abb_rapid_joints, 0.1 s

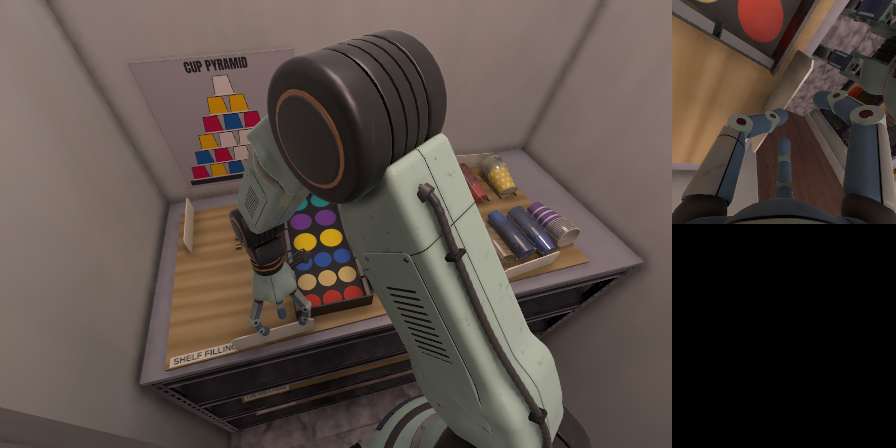R joints -20 30 114 8 44 -158, 350 163 98, -26 4 -96, -95 15 26, 47, tips 0 -4 144, 39 23 147, -39 23 147. Torso joints 307. Base. Camera 40 177 737, 59 -28 -75, -43 -90 0
MoveAbsJ [-19.7,30.2,114.2,7.8,44.3,-157.6], vmax, fine, tool0;
g_MoveTo 47.0;
Set_thumb [0.0,-4.1,144.3];
Set_index [39.1,22.7,146.7];
Set_middle [-39.1,22.7,146.7];
Set_torso [307.2];
Set_base [0.0,0.0,0.0];

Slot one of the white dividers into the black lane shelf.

MoveAbsJ [-20.3,33.6,113.6,8.4,41.3,-157.8], vmax, fine, tool0;
Set_thumb [0.0,-3.9,144.2];
Set_index [39.1,22.8,146.6];
Set_middle [-39.1,22.8,146.6];
Set_base [-0.1,-0.1,0.0];
